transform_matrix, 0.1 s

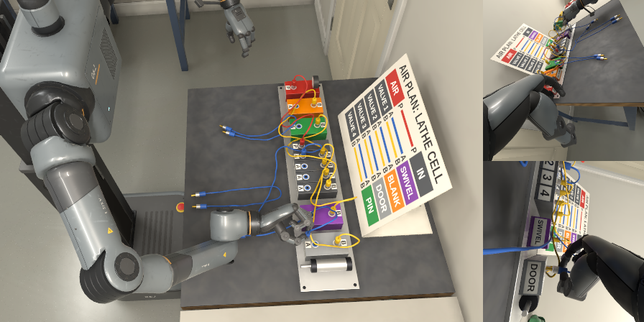R 594 -299 86, 77 -51 -39, 63 71 32, 1, tips 16 32 108, 24 54 110, 6 45 63, -14 43 56. L 438 353 123, 0 1 -100, -57 82 1, 39, tips 17 -8 116, 27 -85 117, 6 -44 75, -13 -40 66. Base. Camera 451 -737 1137, -2 54 -84, 100 -4 -5
right matrix: -0.109 0.629 0.770 0.594 0.494 0.707 -0.507 -0.299 -0.863 0.325 -0.388 0.086; gripper: 0.001; thumb: 0.016 0.032 0.108; index: 0.024 0.054 0.110; middle: 0.006 0.045 0.063; ring: -0.014 0.043 0.056
left matrix: -0.825 -0.565 0.002 0.438 -0.565 0.825 0.009 0.353 -0.006 0.006 -1.000 0.123; gripper: 0.039; thumb: 0.017 -0.008 0.116; index: 0.027 -0.085 0.117; middle: 0.006 -0.044 0.075; ring: -0.013 -0.040 0.066
base: 0.000 0.000 0.000

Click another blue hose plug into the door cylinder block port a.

right matrix: -0.109 0.628 0.770 0.596 0.494 0.707 -0.506 -0.300 -0.863 0.325 -0.388 0.086; gripper: 0.000; thumb: 0.019 0.045 0.102; index: 0.023 0.041 0.101; ring: -0.014 0.043 0.057
left matrix: -0.825 -0.565 0.002 0.438 -0.565 0.825 0.008 0.353 -0.006 0.006 -1.000 0.123; gripper: 0.040; index: 0.027 -0.085 0.118
